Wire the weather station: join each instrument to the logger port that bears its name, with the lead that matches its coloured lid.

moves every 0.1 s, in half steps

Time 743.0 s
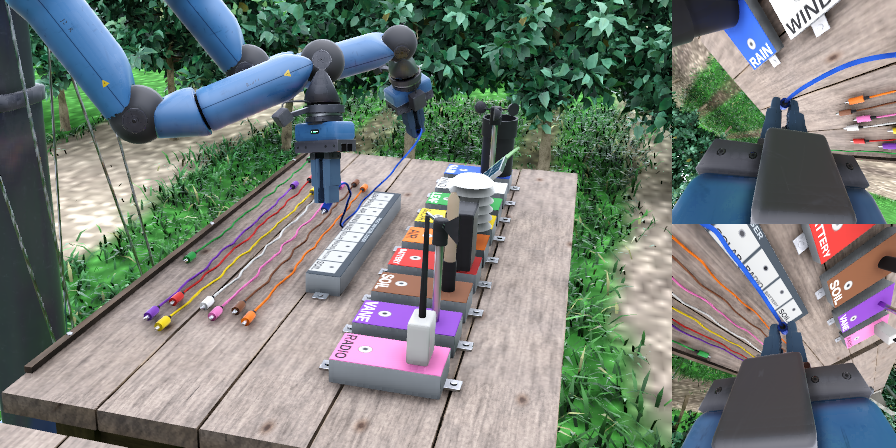C520 R492617588505596473577480440011e413582596 L541617716523589539416538462012e449578694

R532482589518512481500 L535482510476478481500
R532486589518512481500 L535486510476478481500
R532490589520512480500 L534490512477478484500
R532494589520510480500 L535494510477480484500
R530496588519510482500 L535498510478478483500
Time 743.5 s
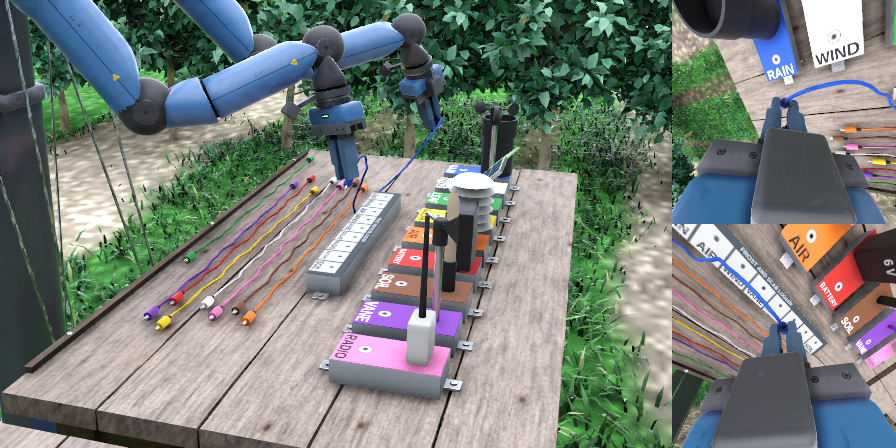C520 R502614615522597491564479427011e415580602 L552614719532592523435538435012e455574699

R530500585521512483500 L534502509476478481500
R530504582520512480500 L533504510476478481500
R529508579520512480500 L531508509478478483500
R526510577519512482500 L528510509478478483500
R526512571519512482500 L527514508478478483500
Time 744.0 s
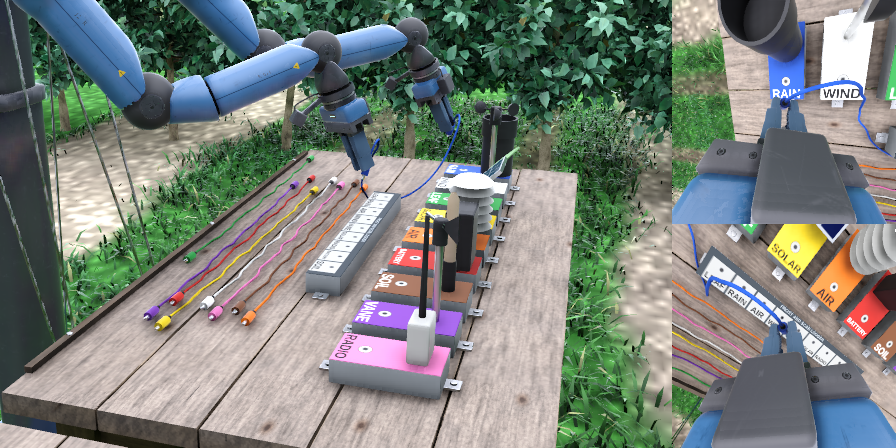C520 R510615636536593504553483417012e415579608 L560615721542590512455532417012e457571703

R525518565519512482500 L527518508476478481500
R524522560520512480500 L525520507476478481500
R521524554519512479500 L521524506478478483500
R517528546518512481500 L518528506477478484500
R513532538519510482500 L516530505477478484500
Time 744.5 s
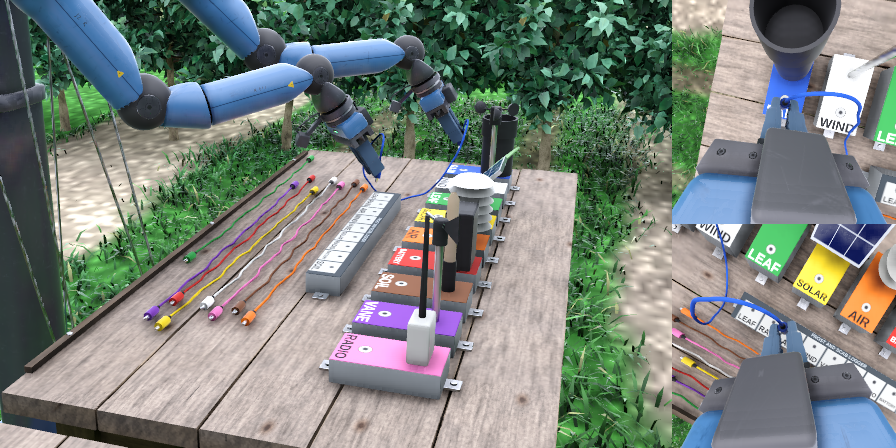C520 R516621652553584515540491409012e412580612 L567622723555584503479517404012e456571707

R509534530519510482500 L513532503478478483500
R508536522519512482500 L509534502478480483500
R504530514514510486500 L504528501483484486500
R501522506510506490500 L502520501489488491500
L500510500494494495500
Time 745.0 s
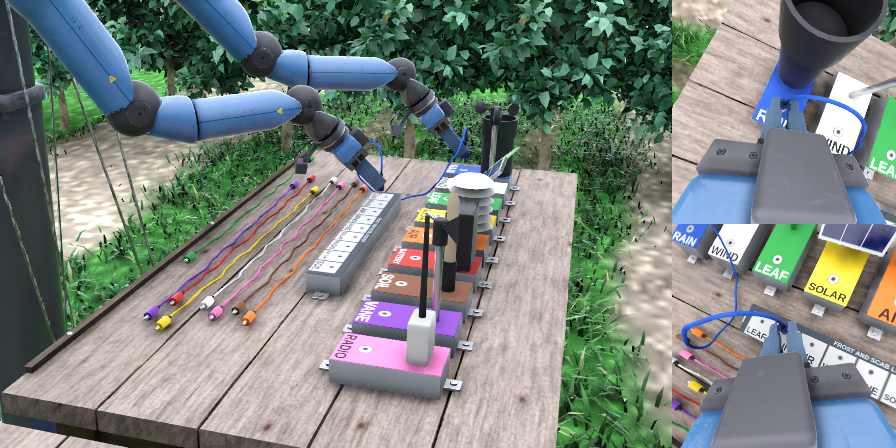C520 R518630658566572521531500405012e407583611 L570630724565576499497501400012e454573708

R500502500501500498500
R500500500
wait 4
L500498497
hold
hold
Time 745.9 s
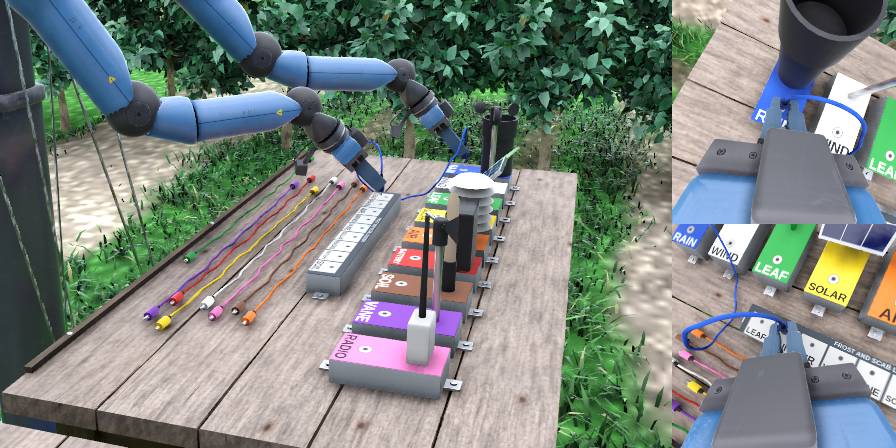C520 R518630658566572522531500405012e407583611 L570630724566575498498500400012e454573708

hold
R500512500 L500512503
R500524503 L500522503
R500524503 L502520501
R502518501 L500518500502500501500
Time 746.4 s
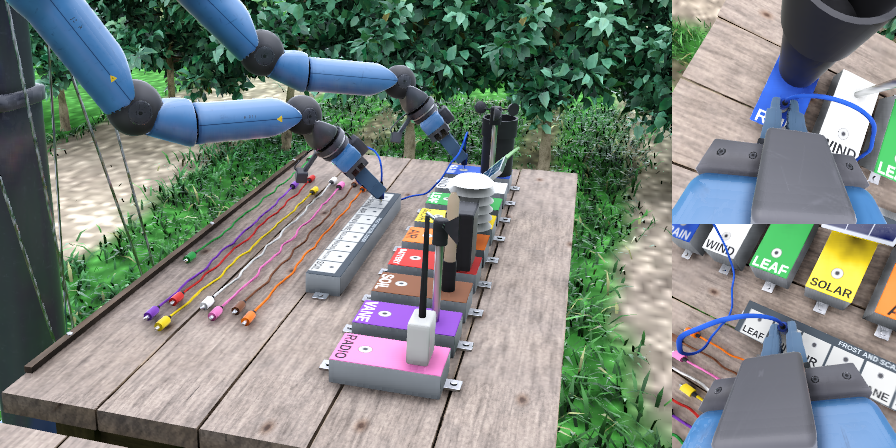C520 R518635658566572522531500405011e408582612 L570635724566575499498500400012e455572708

R500520500499500502500 L498522499
R498526499498502503500 L497526500500500503500
R497532498498502506500 L497532500498500506500
R495538496497500508500 L496540499498500509500
R495542496497500510500 L496542499499500512500
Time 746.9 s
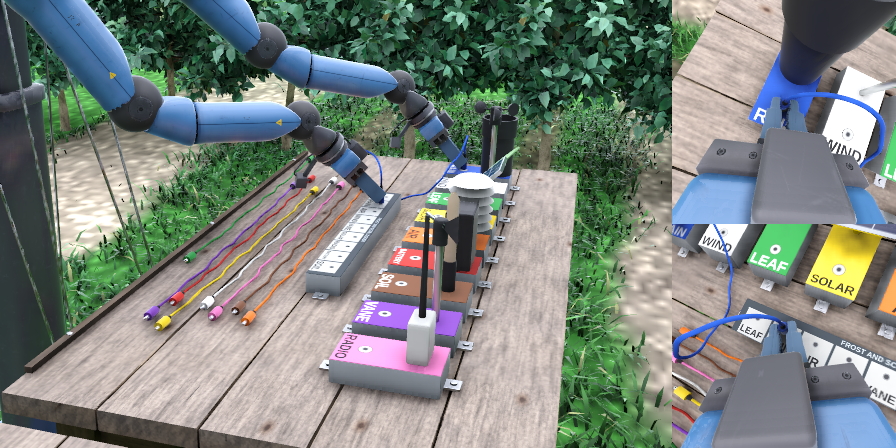C520 R518637658567571521530500405012e409581613 L570637724566575499498500400012e458569709

R495544496496500512500 L494540498
L493536499
R495534496 L494532498
R498516499498500506500 L497516500501500506500
R501498498500500500500 L500498500501500498500
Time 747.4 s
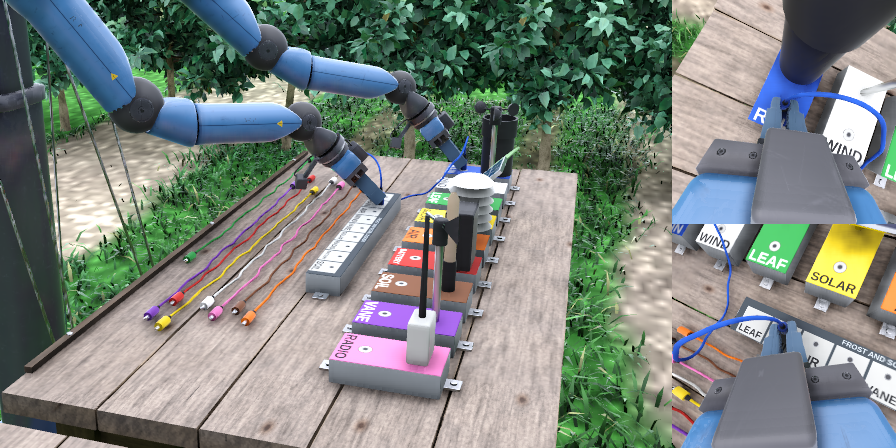C520 R518638658566572521530500405011e409581612 L570638724565576498498500400012e458570709

R501494498 L500494500
R500492500
hold
hold
R500492500501500498512 L500494500501500498512
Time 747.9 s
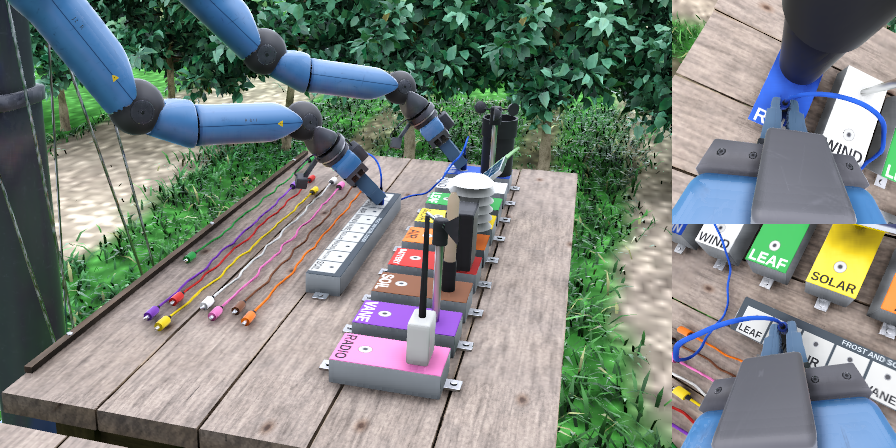C520 R518638658566572521530500405011e408582612 L570638724565576499498500400012e456571708

hold
hold
hold
hold
hold
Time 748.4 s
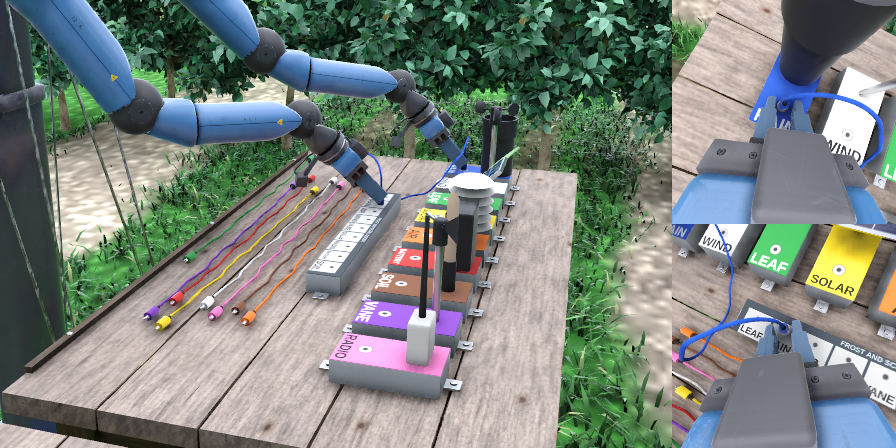C520 R518636658566572521530500405023e408582612 L570637724566575499498501400024e456571708

R495494496496498502500 L497490500503502502500
R488474493491496505500 L490472500508508506500
R481454485485492509500 L480454500514514511500
R471442475480490512500 L470440499520520516500
R466440466478490515500 L465436496524522519500
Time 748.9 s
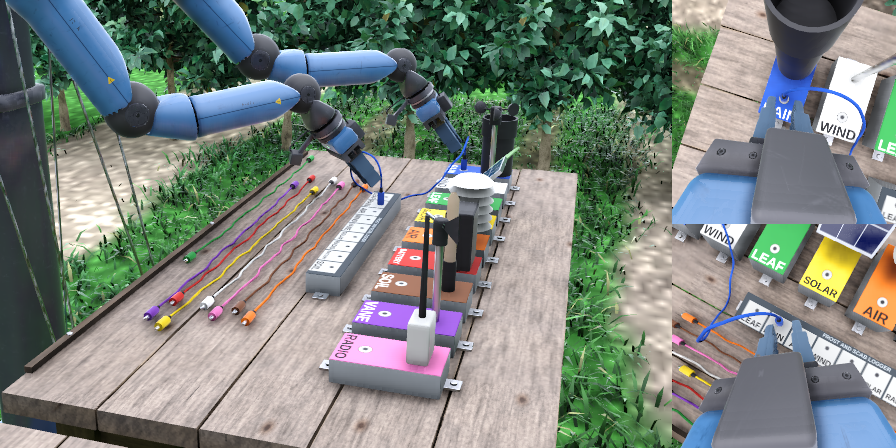C520 R515627655561578517536492407023e406583611 L566627724560580501487511401024e453574707

R465444457475488516500 L464442494524520519500
R466452450475488516512 L464450494524520519512
R466460446476490517500 L465456493525522520500
R466466440476490517500 L463462492525522520500
R464470433475488516500 L461468492524522519500
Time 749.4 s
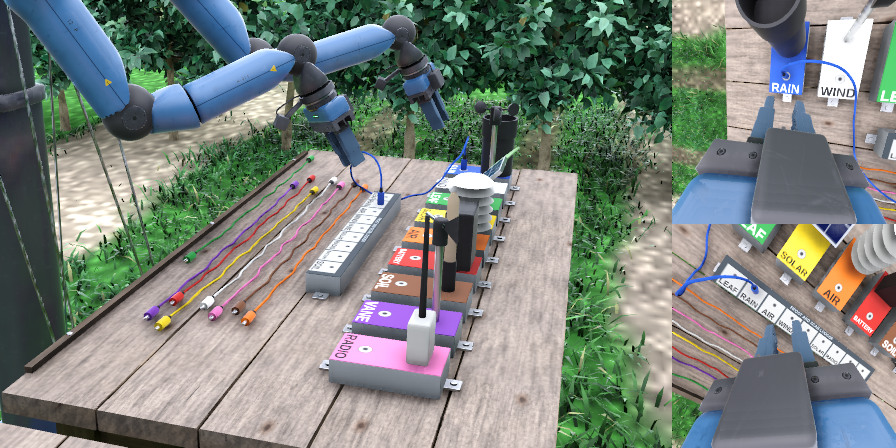C520 R504614639546589502549477416029e406584609 L555613722545589511462530412035e451576704

R463476428475488516500 L459474491524522519500
R461482423476488517500 L459478491525520520500
R462488419475490519500 L461484492525520520500
R464494416474490517500 L462488490524522519500
R466500414475490516500 L462494490524520519500
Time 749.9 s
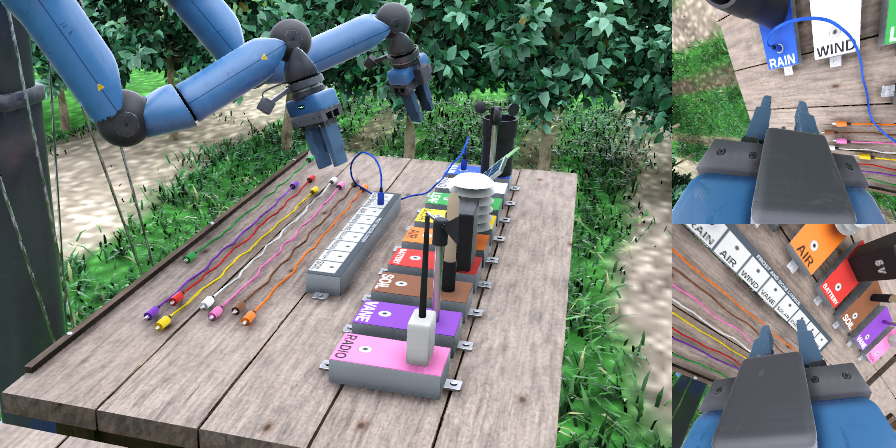C520 R495610620534593487561468427035e405585604 L545608720534591523442539429036e449578700

R464506413476490517500 L460500489524520519500
R464510410475488519500 L460504489524520519500
R466512410475488519500 L461506488525520517500
R465516412477490520500 L461512488524522519500
R465516412477492520500 L463514489525522520500
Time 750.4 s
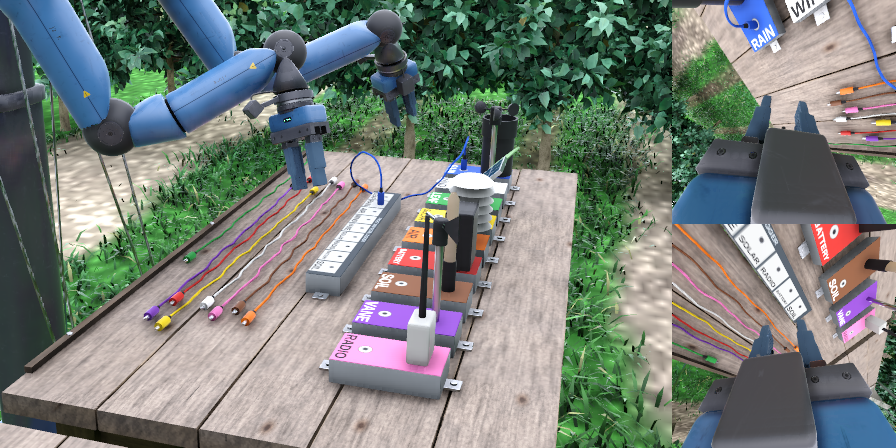C520 R484613593518593467575465444035e401588599 L533610716523589540420541455036e444582694

R467518413477492520500 L465518490525520520500
R467522416477490520500 L466522488524520519500
R466524417478490521500 L466526488525520517500
R466524420478492521500 L466528488525520517500
R468524421477492523500 L467530490524520519500
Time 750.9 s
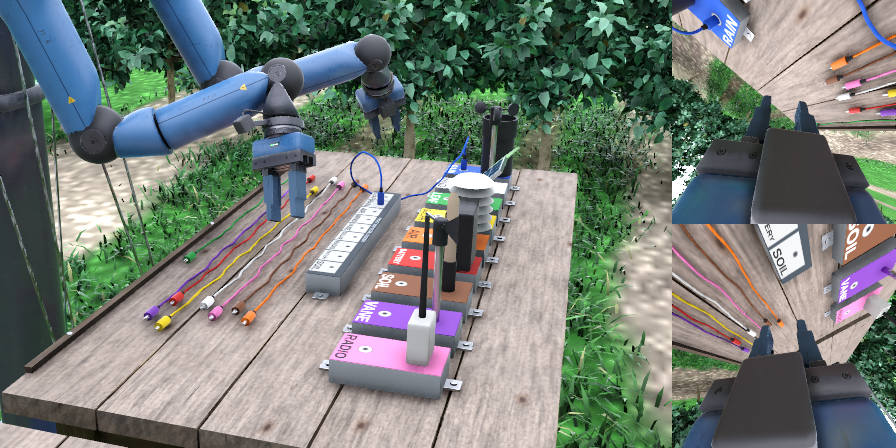C520 R476619572505587451585470456035e396590594 L524616713518582555409534479036e436586690

R470526425479492524500 L469530491524520519500
R469528430479492524500 L472534491524522519500
R471528434477492523500 L473536492524522519500
R474530439479492524500 L473536492524520519500
R475532445479492524500 L475538493523520516500
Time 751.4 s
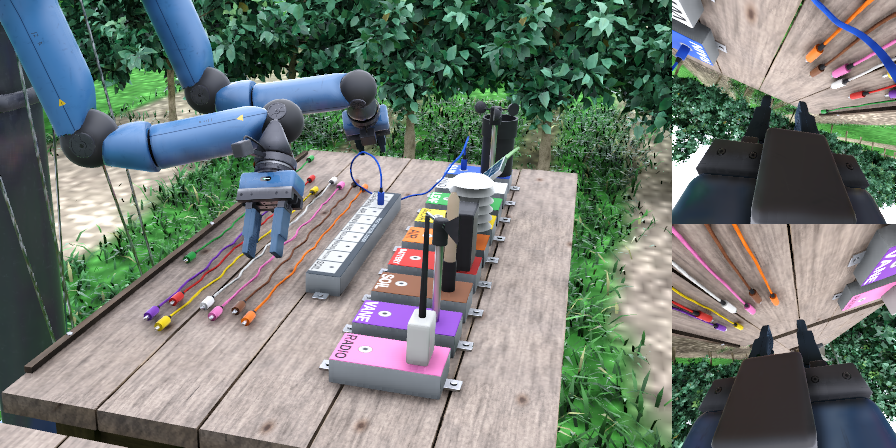C520 R467628551489573433594485469035e393591591 L516626711517569570402517507036e429589687

R476532450479492524500 L477540494525520517500
R476534456479492524500 L479538494524522519500
R482528465481494521500 L484534495520518516500
R487520477488494516500 L487524497514514511500
R494512488493496509500 L494514498508508506500
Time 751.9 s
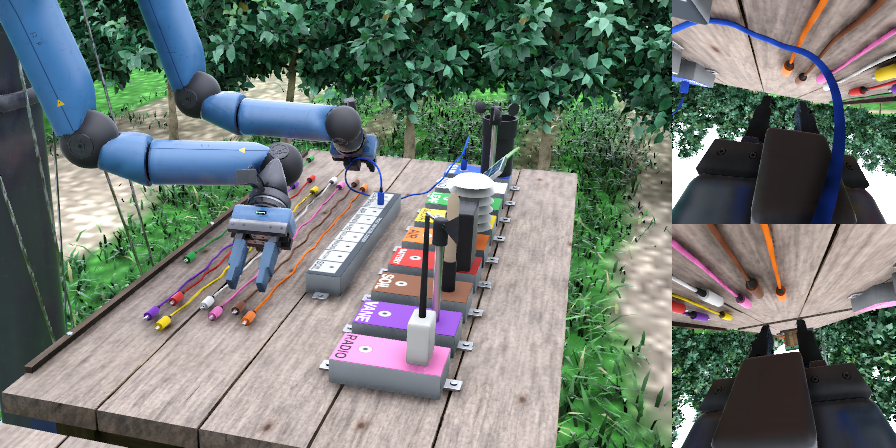C520 R462635541481558421597500477035e393591590 L511635709521558579403501525036e423591686

L497506500
hold
L500500500500500500500
hold
hold
R503516500500506500484 L503516500500504500484
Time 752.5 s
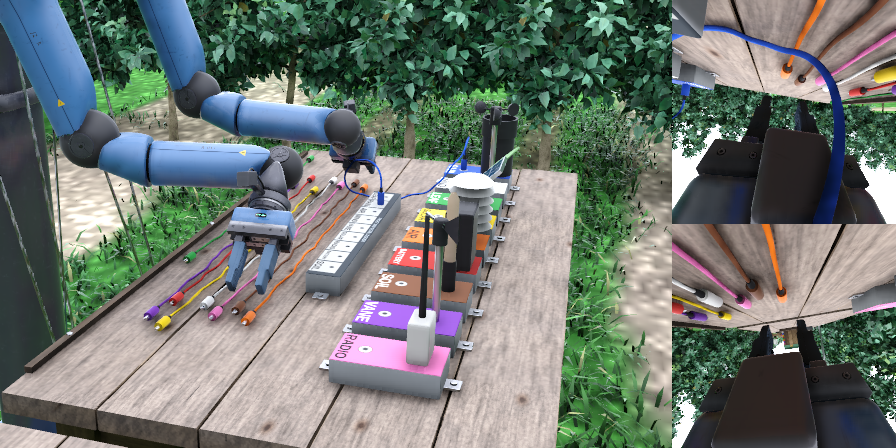C520 R462636541481558420597500477035e394591590 L511636709521557579403500526036e423591686

R507532498500510500500 L507532498500506500500
R507538498 L506536499
R503536500 L503534500
R500528500500500500500 L500530500
R499522502 L498522499
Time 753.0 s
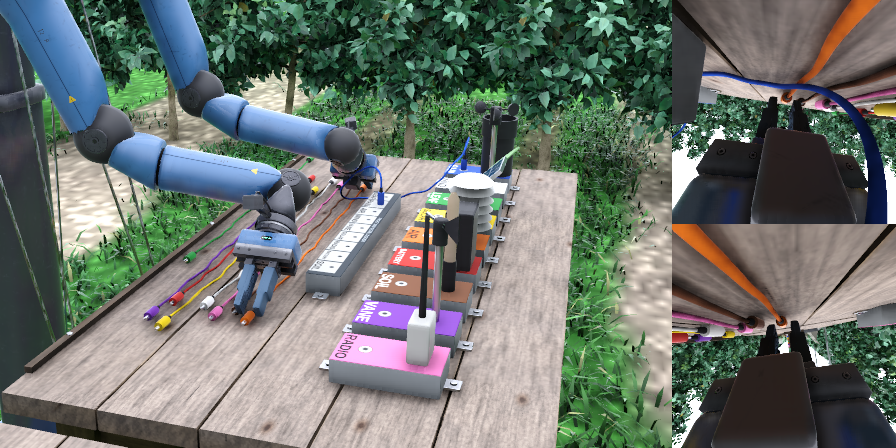C520 R463645540477557421596500472019e399589590 L512645709523557579404500528020e425590685

R499514502 L498514499
R500508500 L500508500
hold
hold
hold
R500502500500500500480 L500502500500500500480
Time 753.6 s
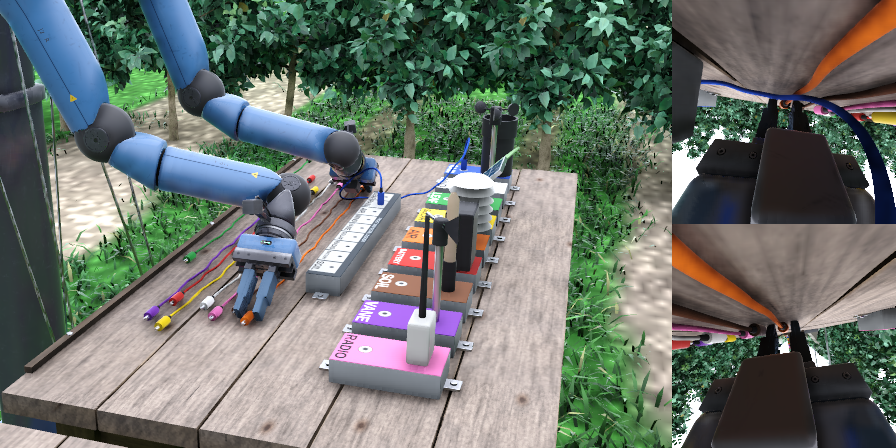C520 R463647540477557421596500472019e400589590 L512647709523557579404500528020e426590685

hold
hold
hold
hold
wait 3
R508486503507502495500 L501484496492496497500
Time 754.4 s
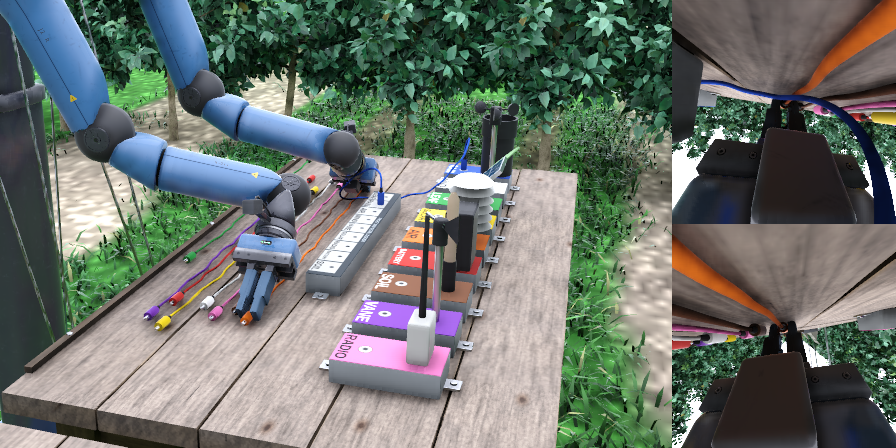C520 R463647541477557421596500472012e400589590 L512647709523557579404500528012e426590685

R515468510511506489500 L502466491486490492500
R524450519514510483500 L502448484480486487500
R529440525516512480500 L502438478477482484500
R535438530517512478500 L503436474475482483500
R540440534519512479500 L504438470475482483500
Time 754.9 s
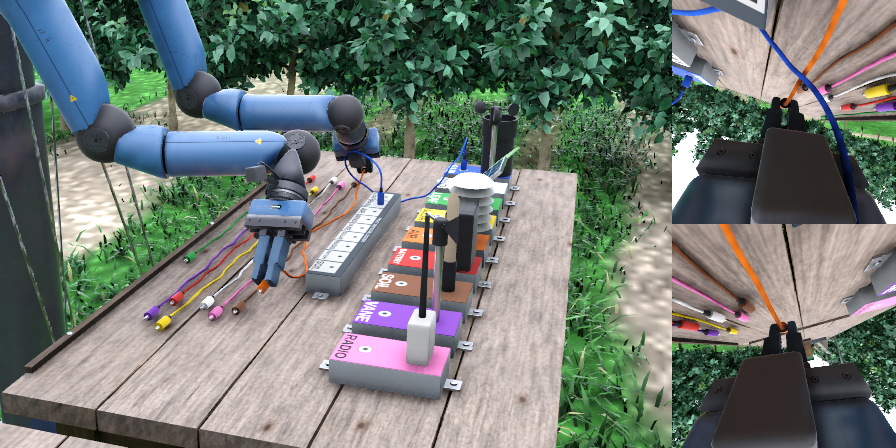C520 R470634546482571432592489463011e401588590 L513633704521569569402517513012e424591686

R545444540519510479500 L503442464474482485500
R548446543520510478500 L504444462474482485500
R551450545520512478500 L503448461475482483500
R553452549519512479500 L502452458474480482500
R555454553519510479500 L502456456472482483500
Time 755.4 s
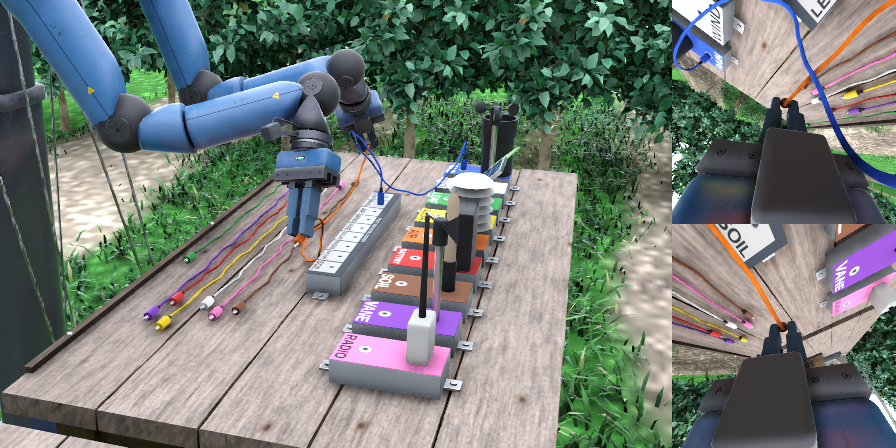C520 R483619558491585448584478451011e410584590 L514618693523581554406533490012e426590685

R556456555520510478500 L503458454474482485500
R558460556519512479500 L503462451474482485500
R559464557520512480500 L504466450474482485500
R558468559522512479500 L503472451473482486500
R557472560522512479500 L501476450473482486500
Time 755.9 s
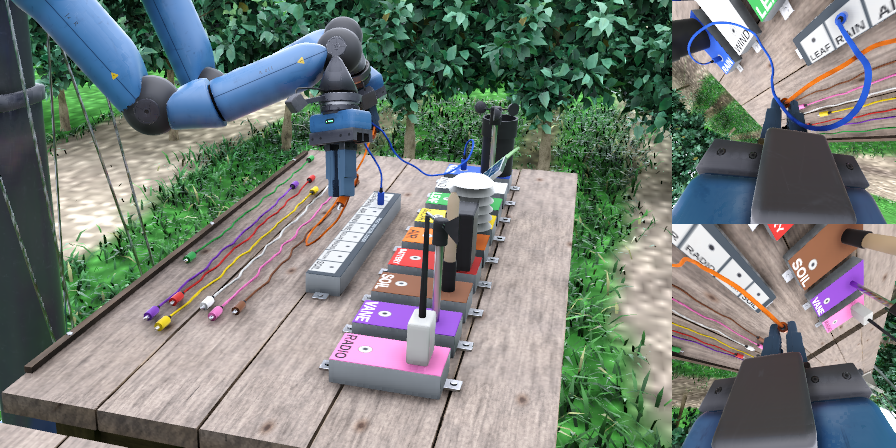C520 R500608574505594465573473437011e420577593 L514608680527589537416541464012e429588683

R559476561520512480500 L501480450473480486500
R557480560522512482500 L501484450473480486500
R555486559522512482500 L501490450473482486500
R555492559522512482500 L501496450473480486500
R554500558522512482500 L500502452471480488500
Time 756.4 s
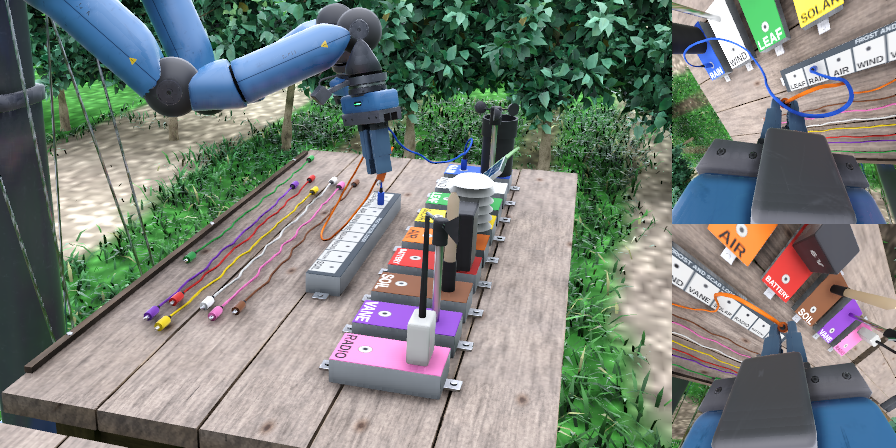C520 R514604589517597482561475425011e428569596 L515604667534592520429539442012e429588681

R552506554522512482500 L500506454473480489500
R549514551523512480500 L501514457473480489500
R547522547523512480500 L499520459471480488500
R542532543522512482500 L498528463471480488500
R539538538522512482500 L499536466472480491500
